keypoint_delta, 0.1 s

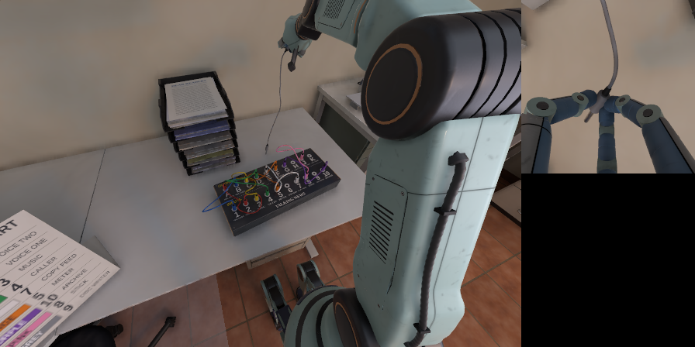R 94 197 735, -18 47 86, -73 -65 21, 6, tips 0 -22 146, 4 1 146, -6 1 147. Base. Camera 1393, 0 79 62, 100 0 0

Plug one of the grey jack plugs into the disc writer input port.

R529505530510512494499501501t500513494i481491487m521490485 B500500500
